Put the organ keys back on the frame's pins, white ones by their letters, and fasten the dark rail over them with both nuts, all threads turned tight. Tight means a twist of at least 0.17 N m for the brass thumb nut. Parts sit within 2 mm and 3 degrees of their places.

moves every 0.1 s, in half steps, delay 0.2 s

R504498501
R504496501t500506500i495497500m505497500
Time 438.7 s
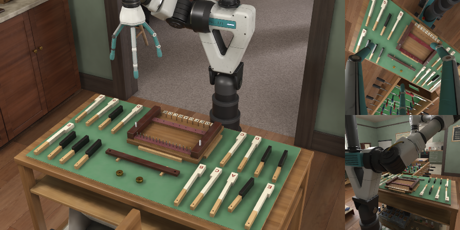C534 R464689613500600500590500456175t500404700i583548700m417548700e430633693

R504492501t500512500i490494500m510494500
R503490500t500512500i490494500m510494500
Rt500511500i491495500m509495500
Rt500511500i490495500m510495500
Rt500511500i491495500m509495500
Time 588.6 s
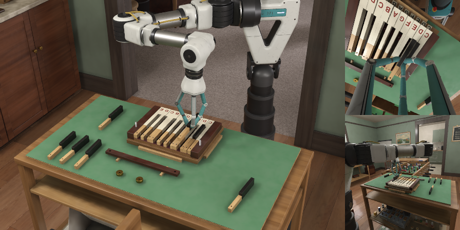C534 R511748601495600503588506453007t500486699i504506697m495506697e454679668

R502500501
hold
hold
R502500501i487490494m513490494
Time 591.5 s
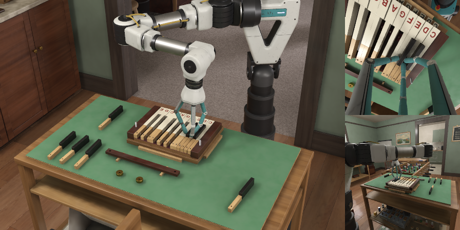C534 R510756601494600503588507453017t500480699i509508697m491508697e454682667

R503500503502500499500t500503500i511503502m489503502
R503490503i509503503m491503503
R503480503i507504503
R502474501i504503502
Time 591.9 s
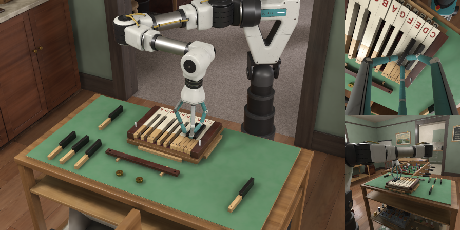C534 R510756601494600504588507453030t500479699i519509698m481510698e454682667

R502472501i500502501m502500500
R502476501i498501500m506498499
Ri495499499m506498499
R501490502i495498498
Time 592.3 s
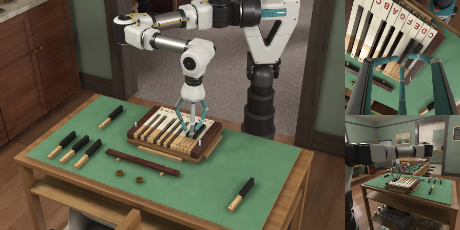C534 R510753601494600504588507453036t500480699i524513701m477512701e454681667

Ri496498499
R503494503
hold
hold
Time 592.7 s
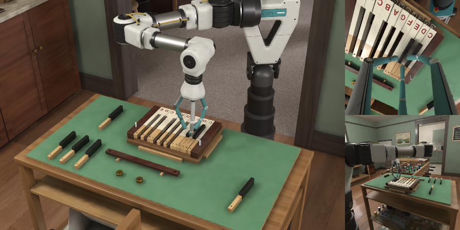C534 R510752601494600504588507453029t500480699i519511700m481511700e454681667

hold
R509486489t500497500i502501500m498501500e503492491
R519476473t500496500i503502500e509488474
R537474443498502501500t500497500
R551482415498504499500
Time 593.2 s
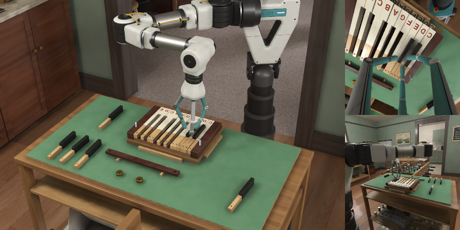C534 R511751600494600504588507453032t500478699i519511700m481511700e455680667

R565488392498506499500
R574494379
R578496372498506499500
R579496369498506499500
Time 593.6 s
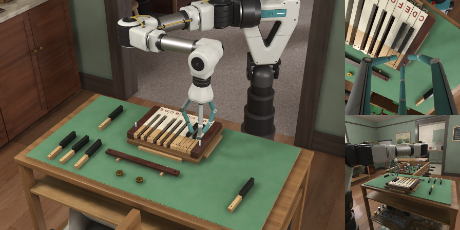C534 R518748587495600504587506451035t500476699i521512700m480512700e460679655

R579496369498506499500e591498393
R580496371496506499500e598496397
R580496371496506499500e604496403
R580498371496506499500e610500410
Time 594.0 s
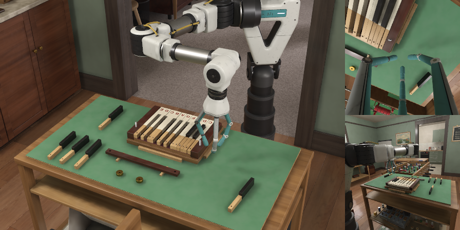C534 R530748567496600504586506449035t500476699i521512700m480512700e473679637

R580500371496506499500e620502413
R577504374496506499500e626504420
R568516387496506499500e621510432
R557530407e609516446
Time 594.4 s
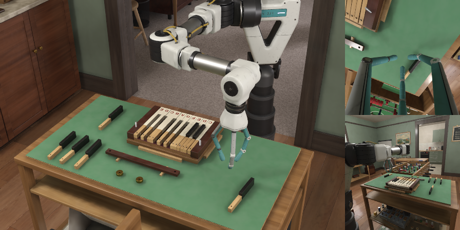C534 R542748546497600503584505446035t500476699i521512700m480512700e490678622

R538544440496504499500
R521550466
R509540489
R503526497
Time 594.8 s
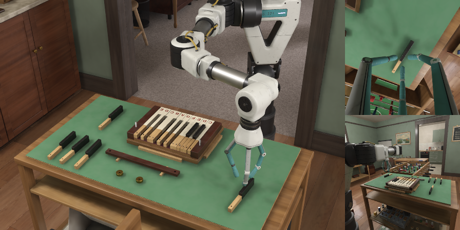C534 R551753532497600503583504444035t500476699i521512700m480512700e508680612

R502512501
hold
hold
hold
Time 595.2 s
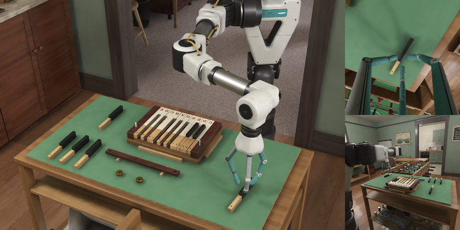C534 R551758530497600501582503443035t500476699i521512700m480512700e509683611

hold
R502516506
R502534506t500502500i498499500m501499500
R502542506t500504499i494496498m507496498
R501536504t500502500i498499500m503499500
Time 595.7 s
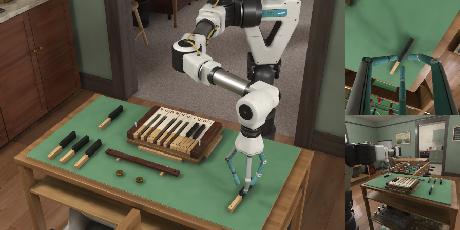C534 R551758531497600501582503443035t500476699i521512700m480512700e509683611

R503524503t500504500i496498500m504498500
R503514503
Rt500504500i497498500
Rt500504499i495497498m506496498
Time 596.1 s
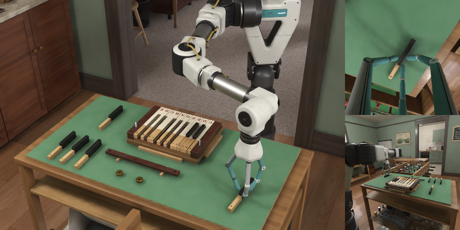C534 R551765531497600501582503443027t500480699i517510699m484510700e509686612

Rt500501500i499500500m500499500
Ri497498501m503498501
Rt500499501m498501501
Ri497498500
